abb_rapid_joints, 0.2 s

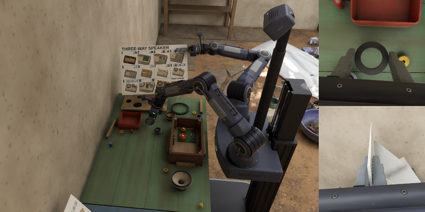R joints 124 62 115 114 -15 15 -28, 424 -469 367, 98 17 0, 15 -85 -50, 3. L joints -46 70 -19 68 -15 40 44, 567 -134 62, 35 -2 -94, -6 -100 0, 57. Torso joints 530. Base. Camera 386 1191 1209, 7 -79 -61, -100 -10 1
T_ROB_R: MoveAbsJ [123.6,61.9,115.2,114.4,-15.1,15.1,-28.4], vmax, fine, tool0;
T_ROB_R: g_MoveTo 2.8;
T_ROB_L: MoveAbsJ [-46.3,70.2,-18.9,67.5,-14.6,39.8,44.2], vmax, fine, tool0;
T_ROB_L: g_MoveTo 56.6;
Set_torso [529.8];
Set_base [0.0,0.0,0.0];

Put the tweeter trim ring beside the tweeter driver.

T_ROB_R: MoveAbsJ [123.3,62.7,115.3,114.6,-15.1,14.7,-28.7], vmax, fine, tool0;
T_ROB_R: g_MoveTo 0.0;
T_ROB_L: MoveAbsJ [-46.1,72.1,-19.0,67.7,-14.7,37.8,44.6], vmax, fine, tool0;
T_ROB_L: g_MoveTo 46.8;
